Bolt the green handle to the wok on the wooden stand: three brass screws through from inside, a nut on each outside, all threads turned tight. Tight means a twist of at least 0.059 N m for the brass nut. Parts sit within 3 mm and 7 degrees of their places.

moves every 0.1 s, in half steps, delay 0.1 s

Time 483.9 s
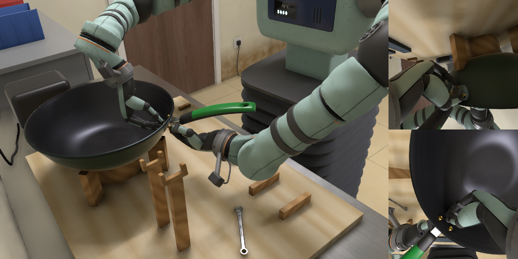C534 R475597405586546479454588508000t512538603i518544605m504544605e460555487 L480600405416452523518434427000t515471591i516454592m505464556e566547361

L501494498504502498500t500503500i500498500m500500501
L503494500531512489500t500504500i500497500
L503494500561524476500t500505500i500496500
L503496500572532469500t500503500i500496500
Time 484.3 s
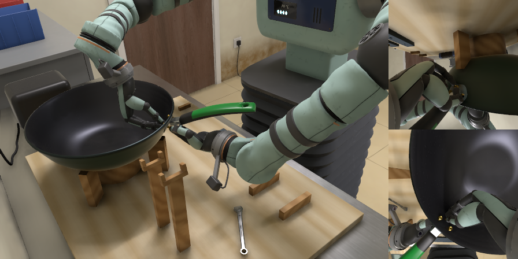C534 R475597405586547479454588508000t512538603i518544605m504544605e460555487 L480600404413454520505453412005t515474590i516451592m505464557e566550361

L503496500572536469500t500501500
L503496500570538468500t500499500i500498500m500500503
L506498499564536469500i499499500m500500504
L506498499540522480500t500499500m500500504
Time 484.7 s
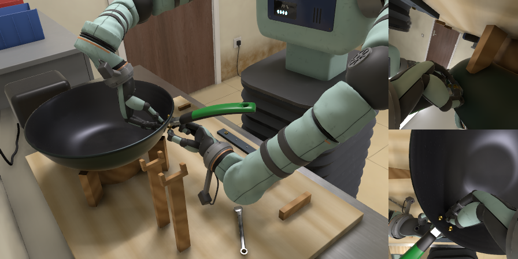C534 R475597405586546479454588508000t512538603i518544605m504544605e460555487 L480600404410464523476499403007t515475591i516448592m505464558e564558364

hold
L504496501503500500500m500500502
hold
hold
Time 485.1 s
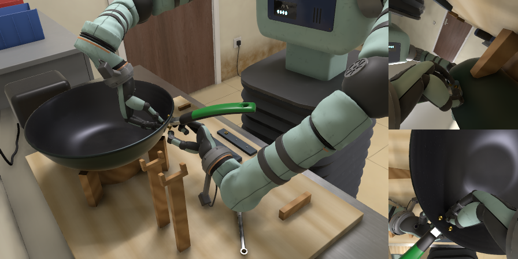C534 R475597405586546479454588508000t512538603i518544605m504544605e460555487 L480600404409466524470512405006t515474590i515448592m505464562e564562365

L502498501
hold
hold
hold
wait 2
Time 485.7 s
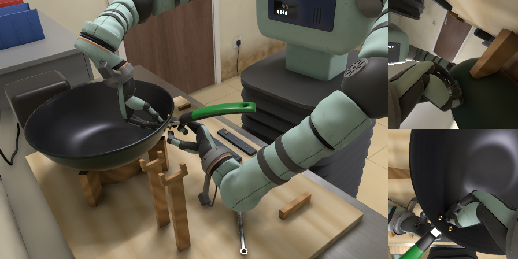C534 R475597405586546479454588508000t512538603i518544605m504544605e460555487 L480600404409466524470512405006t515474590i515448592m505464562e564562365

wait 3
Lt499499500i500502500
L504496501t500496500i501505500
hold
Lt500496500i501505500
Lt500497500i501505500
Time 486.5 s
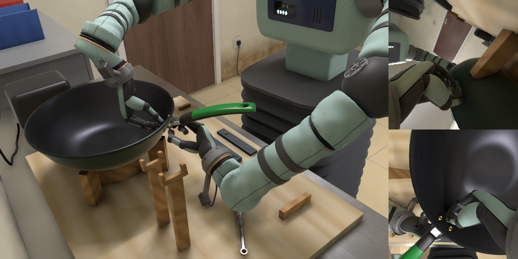C534 R475597405586546479454588508000t512538603i518544605m504544605e460555487 L480600404409466524470512405002t515472590i516451592m505464562e564562365

L503496502496498502500i500505500
L503496502472484514500t500500499i500502499e495472494
L502498501445468526500t501496497i501504497m500500498
L500498503430464532500t501492495i502507495m500500497
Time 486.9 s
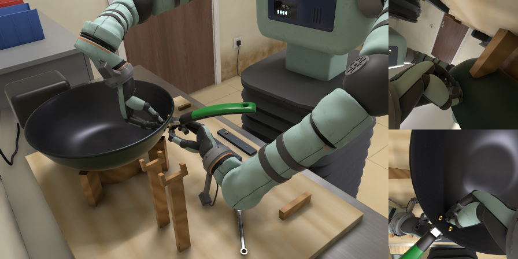C534 R475597405586546479454588508000t512538603i518544605m504544605e460555487 L480600405410463521479496402000t515471591i516454592m505464562e564557363

L502498501427466532500t501491495i502508495
L502498501427466532500t501490495i501509495m500500497
L502498501430470529500m500500497e502470494
L502498501457484517500
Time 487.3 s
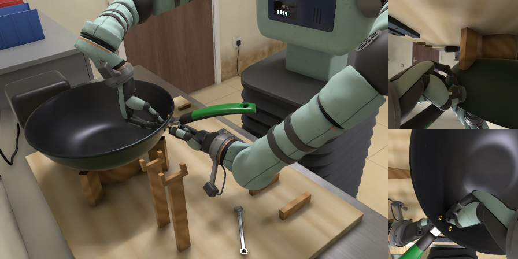C534 R475597405586546479454588508000t512538603i518544605m504544605e460555487 L480600405414453521511443418000t514470590i521456591m505464559e566548361

L503498502485496506500t501491496m500500497
hold
hold
L503496502500500500500t502491496i498504498m500500498
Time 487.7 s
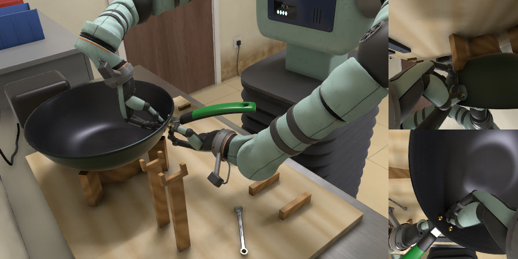C534 R475597405586546479454588508000t511538603i518544605m504544605e460555487 L480600405416452523518434427000t514468590i520460589m505464556e566548361

Li498504498
L503494500t501496498i498502499m500500501
Lt501502500i498495501m500500505
L503494500t501507501i498489501m500501506
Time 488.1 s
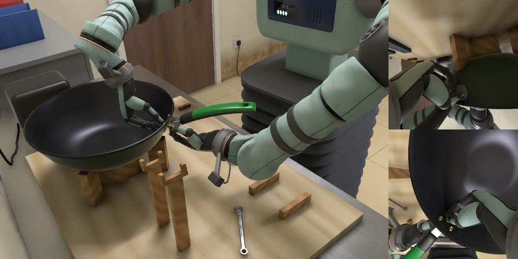C534 R475597405586547479454588508000t512538603i518544605m504544605e460556487 L480600405415452523517434427000t514466589i517459590m505464554e566547361

L503494500506502499500t501507501m500500505
L503494500531512489500t500506501i498491501m500499504
L500496500561524476500
L503496500572532469500i499498501
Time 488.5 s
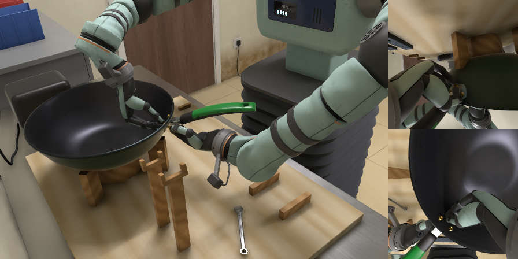C534 R475597405586547479454588508000t512538603i518544605m504544605e460555487 L480600405415453522512441420004t515472590i515449591m505464561e566548361

L506496499572536469500
L504496498570536468500i500501500
L504498498564536469500
L504498501540522480500
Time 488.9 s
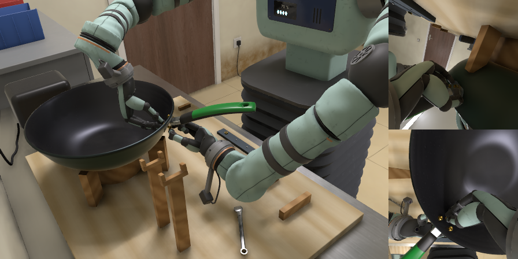C534 R475597405586546479454588508000t512538603i518544605m504544605e460555487 L480600404410462521480492402007t514474590i515447592m505463562e565558363

L504498501515508494500
hold
hold
L503496502500498500500t500498500i500503500
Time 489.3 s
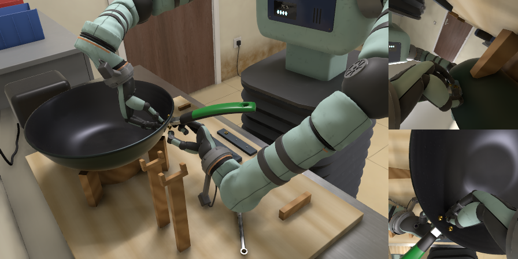C534 R475597405586546479454588508000t512538603i518544605m504544605e460555487 L480600404409466525470512405007t514474590i515447592m505463562e564563365

Lt500496500i500505500
Li501505500
Lt500497500i501505500
Lt500498500i501505500
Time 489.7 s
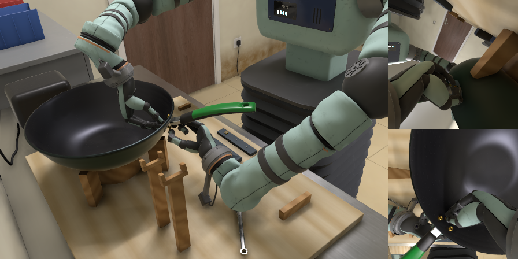C534 R475597405586546479454588508000t512538603i518544605m504544605e460555487 L480600404409466524470512405002t515471590i515451592m505463562e564562365

L502496501496498502500t500498500i500505500
L502496501471484515500t500499500i500500499e495472496
L502498501444468527500t501498498i501503497
L500498503431464531500t501494496i502507495m500500497
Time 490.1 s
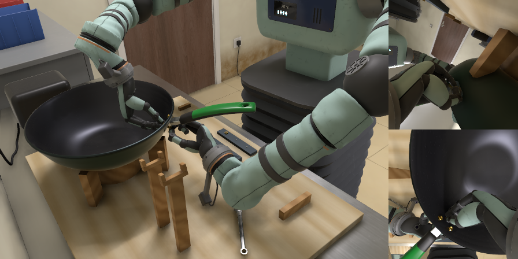C534 R475597405586547479454588508000t512538603i518544605m504544605e460555487 L480600405409464522475502403000t514470591i515454593m505463562e564560364

L502498501428466531500t500497498i500505498
L502498501426468531500t501496498i500505498
L502498501430470529500t501495498m500500497e503472492
L503498502455482519500t501494497i501505497
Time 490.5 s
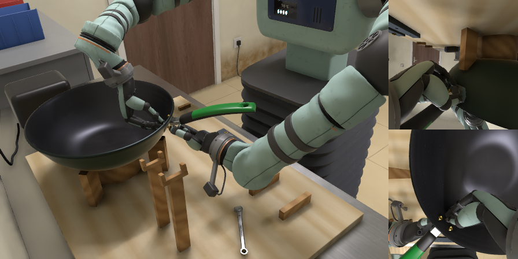C534 R475597405586546479454588508000t512538603i518544605m504544605e460555487 L480600405413454521507449415000t515471590i516454591m505463559e566550361

Lt500493497i501506497m500500497
Lt500492496i501507497
L503496500
Lt500493497i501506497m500500499
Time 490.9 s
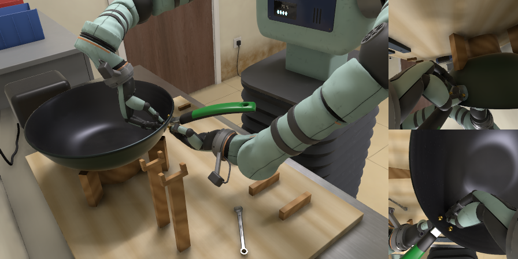C534 R475597405586546479454588508000t511538603i518544605m504544605e460555487 L480600405415452523518434427000t515471591i516455591m505463556e566548360

L503494500t500498499i500502499
Lt500501500i500499500m500500501
L503494500t500502500i500498500m500500501
L503494500506502499500t500503500i500497500
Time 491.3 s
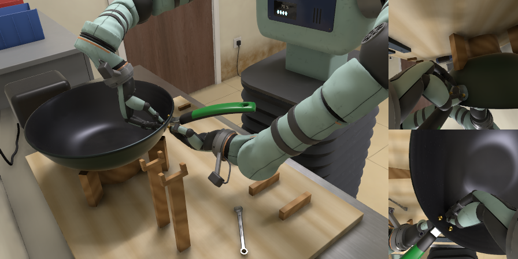C534 R475597405586546479454588508000t512538603i518544605m504544605e460555487 L480600405415452523518434427000t515471591i516454592m506463556e566548360

L503494500531514489500t500504500i500497500
L503494500558526477500t500505500i500496500
L503496500572532469500i499497500
L503496500573534468500t500501500i499497500m500500502
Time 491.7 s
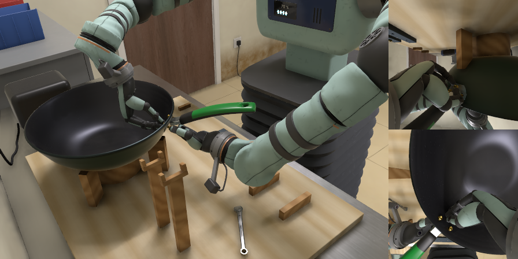C534 R475597405586547479454588508000t512538603i518544605m504544605e460555487 L480600404413456520500458409006t515475590i516450591m506463556e566553362

L503496500571536466500t500498500m500500504
L504496498564536469500m500500504
L506498499539522482500m500500502
L504498501515508494500m500500502
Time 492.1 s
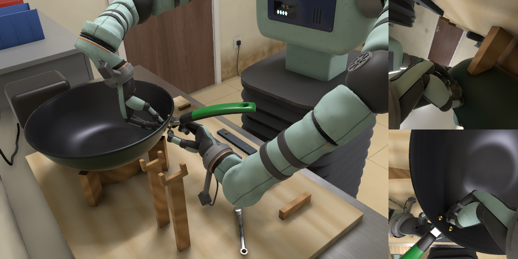C534 R475597405586547479454588508000t512538603i518544605m504544605e460555487 L480600404409465523473505404007t515475590i515448592m506463560e565561364

hold
hold
Lm500500501
hold
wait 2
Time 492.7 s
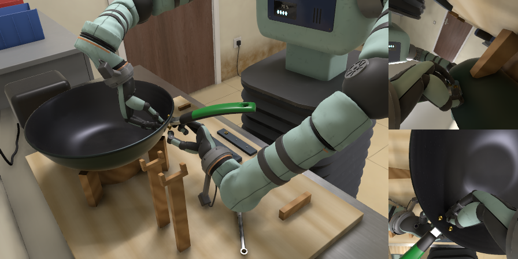C534 R475597405586546479454588508000t512538603i518544605m504544605e460555487 L480600404409466524470512405006t515474590i515448592m506463562e565563365

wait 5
L503496502t499498500i500502500
Lt500496500i501505500
L503496502t500496500
Lt500496500i500505500
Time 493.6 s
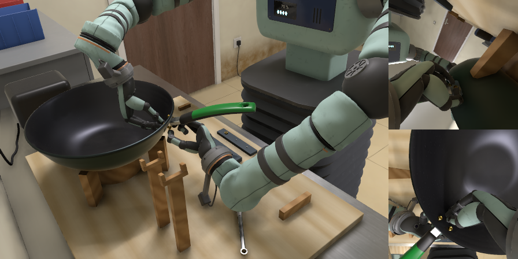C534 R475597405586546479454588508000t512538603i518544605m504544605e460555487 L480600404409466524470512405003t515472590i515451592m506463562e564563365

Li500505500
L504496501495496504500t500502500i501505500
L503496502471482515500t500499499i500502499e496472495
L502498501445468526500t501496497i501503497m500500499
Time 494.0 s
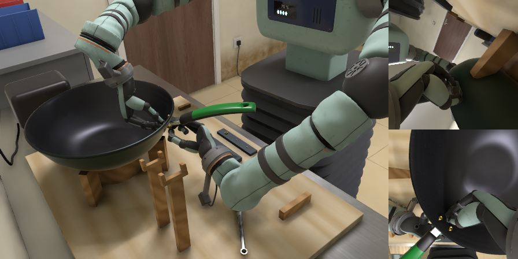C534 R475597405586546479454588508000t512538603i518544605m504544605e460555487 L480600405409466524471511405000t515471591i516454592m506463562e565562365

L502498501431464531500m500500498
L502498501427466532500t500494498i501504498m500500497
L502498501426468531500i501505498
L502498501430470529500t500494498i501506498m500500497e503472492
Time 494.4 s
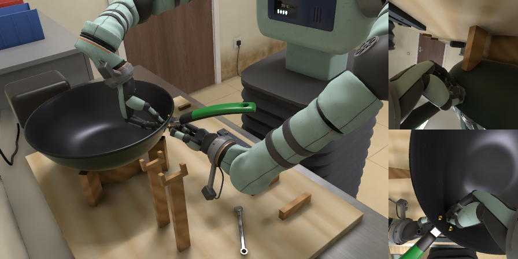C534 R475597405586546479454588508000t512538603i518544605m504544605e460555487 L480600405413455520503455411000t515471590i516454592m506463560e566550361

L502498501457484517500t501493497i501507497
L502496501485496506500
Lt501491496i501508495m500500498
Lm500500497
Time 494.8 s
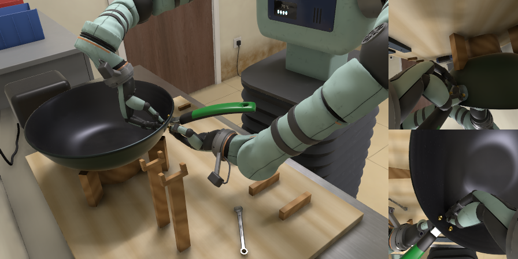C534 R475597405586546479454588508000t512538603i518544605m504544605e460555487 L480600405416452523517434427000t515471591i516454592m506463557e566548360

Lt500493496i501507496m500500498
Lt500498499i500502499m500500501
L503494500t500501500i500499500
Lt500502500
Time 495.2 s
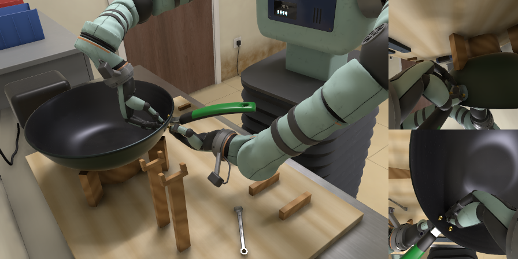C534 R475597405586546479454588508000t512538603i518544605m504544605e460555487 L480600405416452523518434427000t515471591i516454592m506463555e566548360

L503494500504502498500t500503500i500498500
L503494500531512489500t500504500i500497500
L503494500561524476500t500505500i500495500
L503496500572532469500t500503500
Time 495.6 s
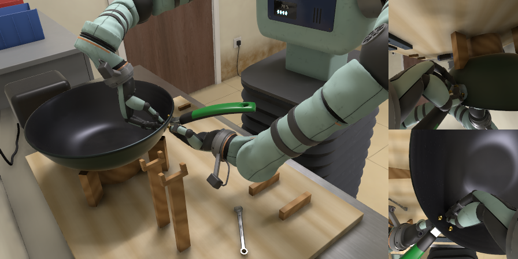C534 R475597405586547479454588508000t512538603i518544605m504544605e460555487 L480600405415452522512442420003t516473591i516452592m506463557e566549361

L503496500573534467500t499500500i500496500m500500502
L503496500570536468500i499498500m500500504
L504496498563536470500t499498500
L504498498540524480500m500500503
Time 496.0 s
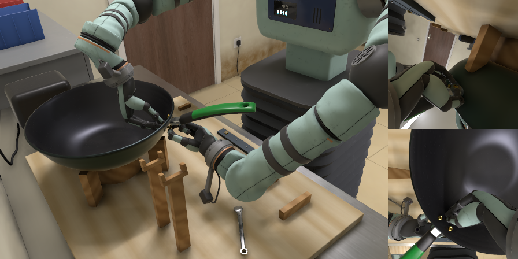C534 R475597405586547479454588508000t512538603i518544605m504544605e460555487 L480600404410462521480493402008t515475591i516447592m506463559e565558363

L504498501
Li500501500
Lm500500501
hold
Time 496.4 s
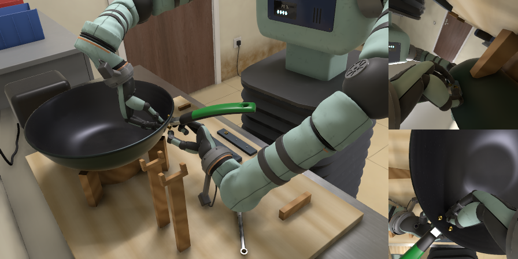C534 R475597405586547479454588508000t512538603i518544605m504544605e460555487 L480600404409466525470512405006t514474591i515447592m506463562e565563365

hold
hold
hold
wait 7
L503496502t500496500i500506500
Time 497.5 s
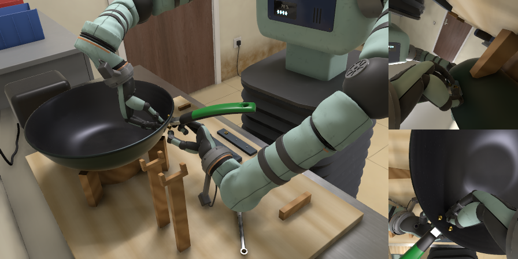C534 R475597405586546479454588508000t512538603i518544605m504544605e460555487 L480600404409466524470512405006t514474591i515448592m506463562e565563365

hold
L503496502t500496500i501506500
Lt500497500i501506499
Lt500500499i500502499
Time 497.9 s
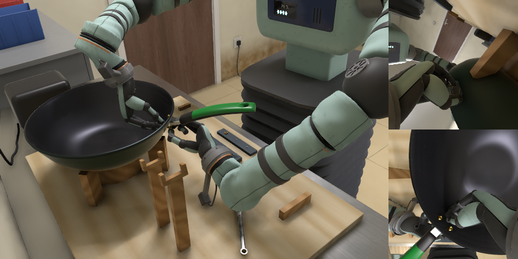C534 R475597405586546479454588508000t512538603i518544605m504544605e460555487 L480600405409466524470512405000t514471591i515453592m506463562e565563365

L503496500496496502500t501498498i501503497m500500499
L502496501472482514500i501503497m500500497e498474493
L502498501444470527500t501495498i501505498
L503498502430466532500i501506498m500500497
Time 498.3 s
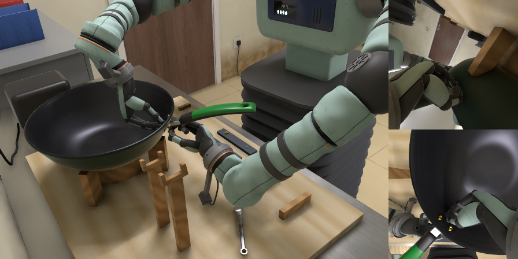C534 R475597405586546479454588508000t512538603i518544605m504544605e460555487 L480600405410463521479495402000t515471590i516454591m506463560e565560364

L502498501428464531500t500494498m500500497
L502498501427466532500t500494497i501507496e504464491
L502498501430472529500t500493497m500500497
L502498501457484517500t500492496i501508495
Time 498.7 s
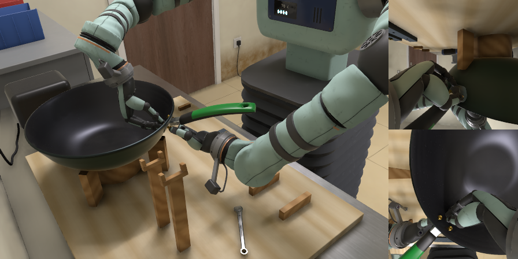C534 R475597405586547479454588508000t512538603i518544605m504544605e460555487 L480600405414453521511443418000t515471590i516454592m506463557e566550361

L502496501485496506500t500491496m500500498
Lm500499498
Lt500494498i501506497
Lt500495498i501505497m500499498
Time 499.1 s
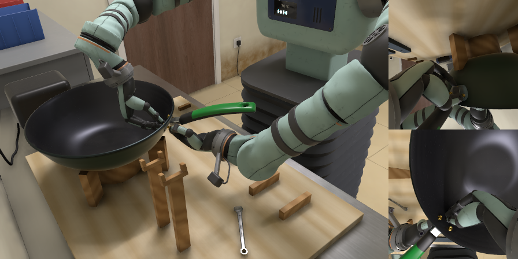C534 R475597405586546479454588508000t511538603i518544605m504544605e460555487 L480600405416452524517434427000t515471591i516454592m506463554e567548360

hold
Lt500498499i501503499m499500500
L503494500t500500499i500501500m500500501
Lt500501500i500499500
Lt500502500i500498500
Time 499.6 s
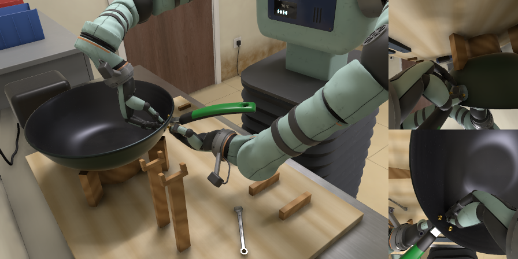C534 R475597405586546479454588508000t512538603i518544605m504544605e460555487 L480600405416452524517434427000t515471591i516454592m505462554e567548360

L503494500516506495500t500503501i500497500
L503494500547518481500t499504500i499497500
L503494500567528471500t500504500i499496500
L503496500572534469500t500501500
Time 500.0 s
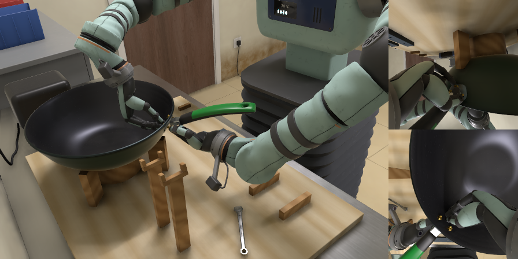C534 R475597405586547479454588508000t512538603i518544605m504544605e460555487 L480599404413455520504452412005t515474591i515451592m506462554e566552361

L503496500571536469500
L503496500571538466500i500498500m500501504
L506498499553530473500m500500505
L506498499524514488500t499500500m500500505
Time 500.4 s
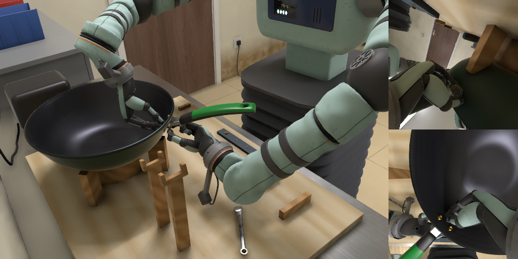C534 R475597405586547479454588508000t512538603i518544605m504544605e460555487 L480599404409464522476500403007t515474591i515448592m506462555e565560364

Lm499500504
L503496502m499501503
Lt500499500
hold
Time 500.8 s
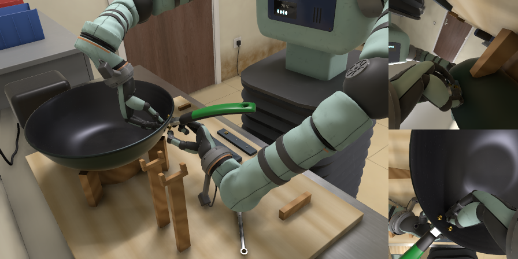C534 R475597405586547479454588508000t512538603i518544605m504544605e460555487 L480600404409466524470512405007t515474591i515447592m505463561e565563365

Lm500500501
hold
hold
Lt500497500i500505500
L503496502t500496500i501506500
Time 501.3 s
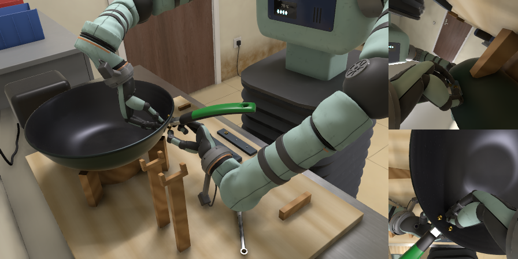C534 R475597405586546479454588508000t512538603i518544605m504544605e460555487 L480600404409466524470512405006t515473591i515447592m505464562e565563365

hold
Lt500497500i501506499
Lt500502500i501506499
L504496501496498502500t500499498i500503498
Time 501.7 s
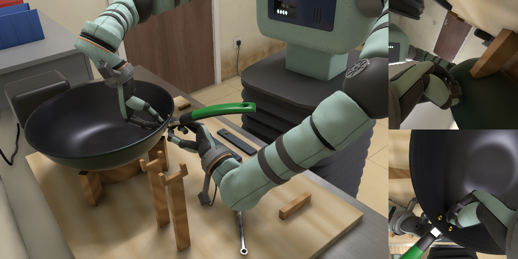C534 R475597405586546479454588508000t512538603i518544605m504544605e460555487 L480600404409466524470512405000t515471591i516454592m505464562e565563365

L503496502472484514500t500497497i500503497m500500498e496474492
L502498501445468526500t500494498i500503498m500500497
L502498501433464532500
L502498501427466532500t501494498i501505498m500500497
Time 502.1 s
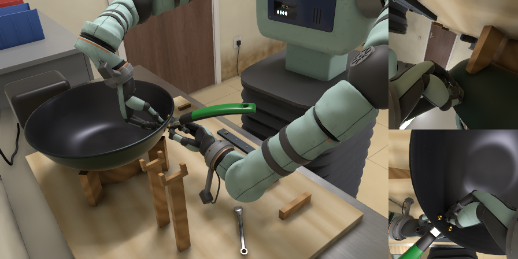C534 R475597405586546479454589508000t512538603i518544605m504544605e460556487 L480600405410461520486482403000t515471590i516455591m505463560e565557363

L502498501424466533500t501493497e504462491
L502498501430470529500i501506497m500500497
L502498501457484517500t501492496i501507496
L502496501485496506500m500500498
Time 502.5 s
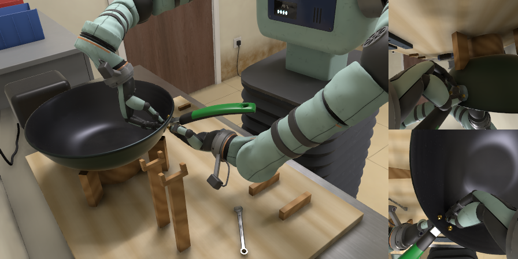C534 R475597405586547479454588508000t512538603i518544605m504544605e460555487 L480600405415452523517435426000t515471591i516455592m505463557e567549360

Lt501491496i502508496m500500498
Lt500490495m500500498
Lt500493497i501506497
L502494501t500498499i498503498m500500501
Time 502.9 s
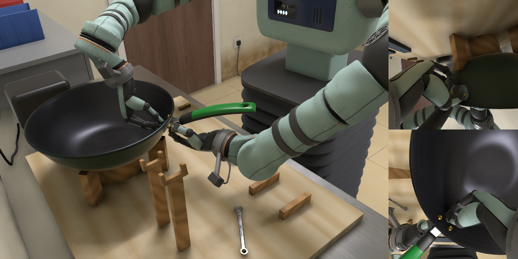C534 R475597405586547479454588508000t511538603i518544605m504544605e460555487 L480600405416452523517434427000t515470591i519455592m505463555e567549360

Lt500501500i497499500
Lt500502500i499498500
L503494500504502498500t500503500i499497500
L503494500531512489500t500504500i499497500
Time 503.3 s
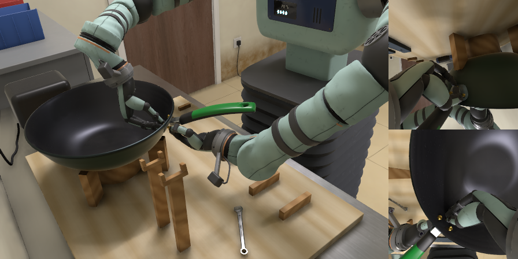C534 R475597405586546479454588508000t512538603i518544605m504544605e460555487 L480600405416452523517435426000t516471590i516454592m505463556e567549360

L503494500561524476500t500505500i499496500
L503496500571532469500i499496500
L503496500570534468500t500501500i500498500
L503496500570536468500t500499500i500498500m500500503
